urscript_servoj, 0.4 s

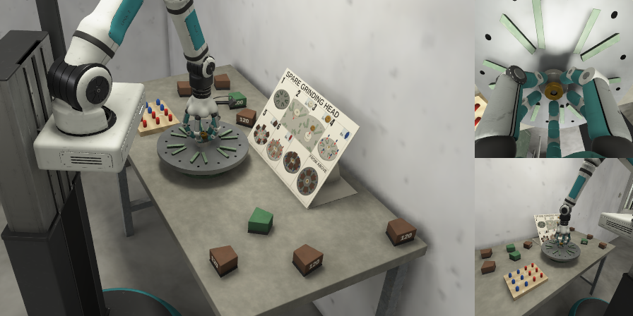R joints -57 42 117 0 21 -166, 305 379 113, 0 0 -100, -73 -69 0, 44, tips 0 -29 146, 28 -9 146, 18 24 147, -18 24 147, -28 -9 146. Torso joints 822. Base. Camera 475 -1098 1082, -3 81 -58, 100 5 2
servoj([-0.9948, 0.7256, 2.0396, -0.0034, 0.3727, -2.9011])
rq_move(184)
set_thumb([0.000, -0.029, 0.146])
set_index([0.028, -0.009, 0.146])
set_middle([0.018, 0.024, 0.147])
set_ring([-0.018, 0.024, 0.147])
set_little([-0.028, -0.009, 0.146])
set_torso([0.822])
set_base([0.000, 0.000, 0.0000])

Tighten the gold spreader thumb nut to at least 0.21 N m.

servoj([-0.9945, 0.7256, 2.0398, -0.0026, 0.3726, -2.8979])
rq_move(219)
set_thumb([0.000, -0.018, 0.147])
set_index([0.017, -0.006, 0.147])
set_middle([0.011, 0.014, 0.147])
set_ring([-0.010, 0.014, 0.147])
set_little([-0.017, -0.006, 0.146])
set_base([0.000, 0.000, 0.0001])
